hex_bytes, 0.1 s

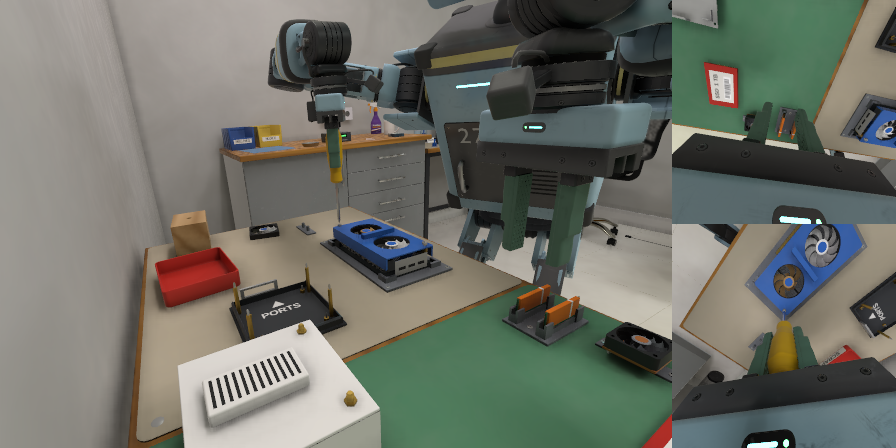R -7 90 668, 1 100 -1, -6 -1 -100, 27. L 179 128 289, -1 100 0, -45 -1 89, 33. Base. Camera 274, -2 32 95, 100 6 0

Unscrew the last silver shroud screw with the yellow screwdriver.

8048048037F27FCABCFFF800800800800800800B31800800800
